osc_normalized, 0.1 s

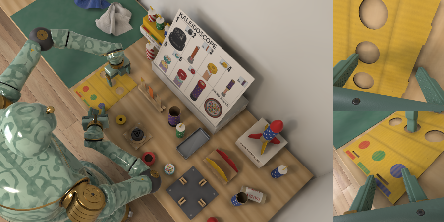R 373 119 17, 53 66 -53, 77 -63 -1, 46. L 558 164 18, -8 -3 -100, 100 -6 -7, 100. Base. Camera 198 -502 1416, 26 25 -93, 69 -72 -1

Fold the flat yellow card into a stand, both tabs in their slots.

[0.000, 0.000, 0.000, 0.000, 0.000, 0.000, 0.17, 0.000, 0.002, -0.002, 0.000, 0.000, 0.000, -0.82, 0.000, 0.000, 0.000]
